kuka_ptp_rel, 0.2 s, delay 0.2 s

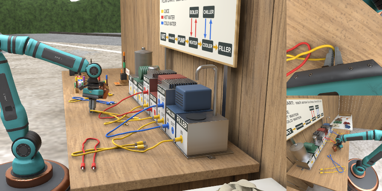R joints 14 -17 129 -7 73 -52, 423 -118 19, -11 -10 -99, -65 76 0, 6. Base. Camera 144 -1854 536, 31 92 -24, 95 -32 -1

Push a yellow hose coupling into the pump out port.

PTP_REL {A1 -4.45, A2 -1.29, A3 0.94, A4 0.20, A5 0.87, A6 4.33}
GRIP(5.2)
